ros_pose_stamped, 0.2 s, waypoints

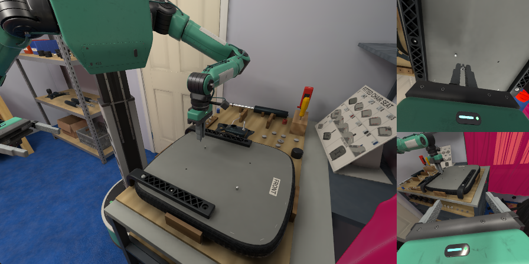R 292 -317 229, 63 73 -26, 76 -65 -1, 110. L 463 168 150, 0 0 -100, 40 -92 0, 12. Base. Camera 947 -195 523, -70 51 -51, 59 80 -1
right_pose: {position: {x: 0.2919, y: -0.3171, z: 0.2286}, orientation: {x: -0.724, y: -0.328, z: -0.550, w: 0.256}}
right_gripper: {position: 0.1100}
left_pose: {position: {x: 0.4628, y: 0.1679, z: 0.1497}, orientation: {x: -0.979, y: -0.202, z: 0.001, w: 0.001}}
left_gripper: {position: 0.0120}
base: {forward: 0.0000, left: 0.0000, turn_left: 0.000}

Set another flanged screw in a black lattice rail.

right_pose: {position: {x: 0.2918, y: -0.3169, z: 0.2284}, orientation: {x: -0.724, y: -0.328, z: -0.550, w: 0.256}}
left_pose: {position: {x: 0.5066, y: 0.1373, z: 0.1514}, orientation: {x: -0.979, y: -0.202, z: -0.002, w: 0.000}}
left_gripper: {position: 0.0002}
base: {forward: -0.0002, left: 0.0000, turn_left: 0.000}
